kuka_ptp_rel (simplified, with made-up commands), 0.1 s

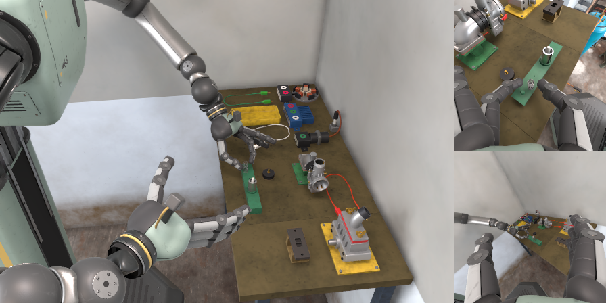R joints -39 40 48 131 -57 34 158, 384 -281 1081, 54 83 -14, 76 -55 -35, 126, tips 0 -75 145, 23 74 147, 0 74 147, -23 74 147. L joints 23 60 -67 106 -12 -8 134, 482 154 766, 47 -61 -64, -81 -58 -4, 23, tips 0 21 145, 23 -102 129, 0 -20 147, -23 -102 129. Torso joints 761. Camera 419 -775 1575, 1 77 -64, 100 -2 -1

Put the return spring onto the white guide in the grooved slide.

L: GRIP(19.8)
L: SET_thumb({thumb_x 0.0, thumb_y -2.5, thumb_z 0.1})
L: SET_middle({middle_x 0.0, middle_y 2.1, middle_z -0.3})
